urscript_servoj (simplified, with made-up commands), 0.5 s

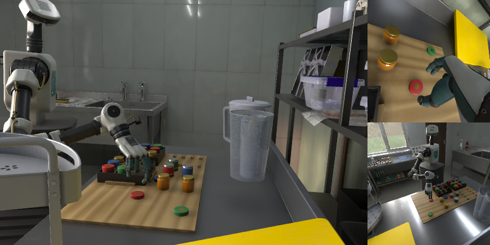R joints 2 48 117 16 -90 63, 425 -467 885, 0 0 -100, 67 -74 0, 63, tips 15 8 125, 24 86 125, 6 86 125, -10 40 66, -21 39 60. Torso joints 317. Base. Camera 370 -1476 1253, 20 96 -18, 98 -19 3
servoj([0.0270, 0.8299, 2.0380, 0.2771, -1.5762, 1.1022])
rq_move(86)
set_thumb([0.015, 0.008, 0.125])
set_index([0.024, 0.086, 0.125])
set_middle([0.006, 0.086, 0.125])
set_ring([-0.010, 0.040, 0.066])
set_little([-0.021, 0.039, 0.060])
set_torso([0.317])
set_base([0.000, 0.000, 0.0000])

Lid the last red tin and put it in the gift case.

servoj([0.0064, 0.6925, 1.9310, 0.1485, -1.4661, 1.0350])
rq_move(131)
set_thumb([0.015, 0.014, 0.125])
set_index([0.024, 0.076, 0.125])
set_middle([0.006, 0.076, 0.125])
set_ring([-0.010, 0.040, 0.065])
